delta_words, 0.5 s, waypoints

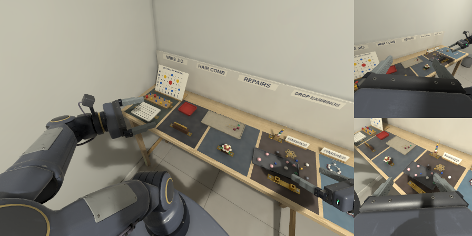R 463 486 182, -19 59 79, 98 3 21, 110. L -105 325 331, 89 11 45, 44 12 -89, 110. Base. Camera 645, 0 73 68, 100 0 0

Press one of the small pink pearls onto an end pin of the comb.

R right 11 down 46 away 12 tipnear 3 cw 7 tipright 2 L right 0
